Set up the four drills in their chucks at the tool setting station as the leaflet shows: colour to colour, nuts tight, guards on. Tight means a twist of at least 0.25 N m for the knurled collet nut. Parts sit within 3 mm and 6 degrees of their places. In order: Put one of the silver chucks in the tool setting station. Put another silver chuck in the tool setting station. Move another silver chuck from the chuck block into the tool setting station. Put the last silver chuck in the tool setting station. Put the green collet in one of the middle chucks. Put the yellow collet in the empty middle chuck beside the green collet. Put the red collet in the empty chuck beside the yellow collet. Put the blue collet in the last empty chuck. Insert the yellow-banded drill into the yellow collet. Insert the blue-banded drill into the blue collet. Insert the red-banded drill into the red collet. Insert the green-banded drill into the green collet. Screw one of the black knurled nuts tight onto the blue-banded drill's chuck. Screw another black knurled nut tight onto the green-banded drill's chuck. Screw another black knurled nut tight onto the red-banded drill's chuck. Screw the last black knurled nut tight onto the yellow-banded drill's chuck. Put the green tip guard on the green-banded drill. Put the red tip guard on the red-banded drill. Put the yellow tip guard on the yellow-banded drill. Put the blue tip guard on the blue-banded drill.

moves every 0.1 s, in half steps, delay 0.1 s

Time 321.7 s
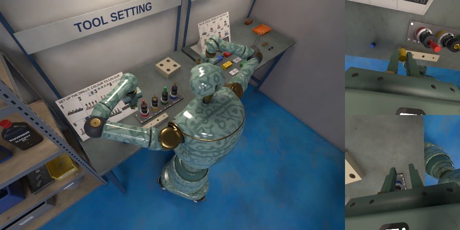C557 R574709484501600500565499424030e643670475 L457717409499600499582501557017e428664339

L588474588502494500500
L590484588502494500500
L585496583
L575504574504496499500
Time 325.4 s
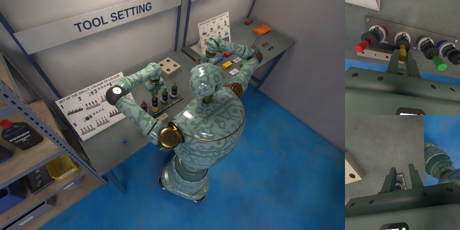C557 R574709485500600500565499424030e643670475 L486725438500600500579500561017e443661380

hold
L500500500
hold
hold
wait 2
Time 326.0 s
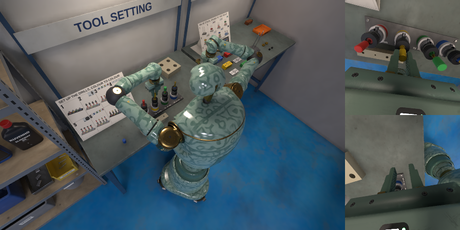C557 R574709484501600500565499424030e643670475 L485725438500600500579500561017e443661380

hold
L502500498500500500515
hold
hold
hold
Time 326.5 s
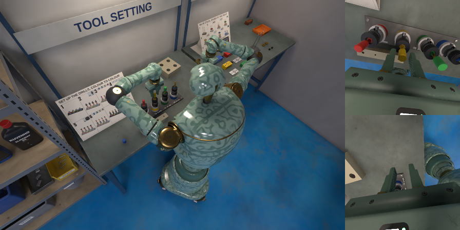C557 R574709485501600500565499424030e643670475 L486725438500600499579500561032e443661380

L500474500
L497452495500500500514
L482450471
L462462445
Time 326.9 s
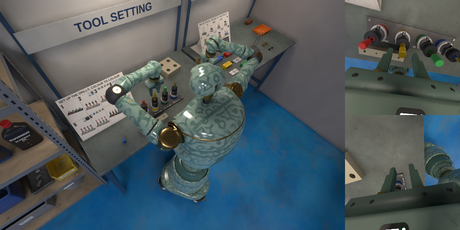C557 R574709485501600500565499424030e643670475 L485720437500600500579500561046e444657378

L443478422
L433492406
L430502400
L430508400
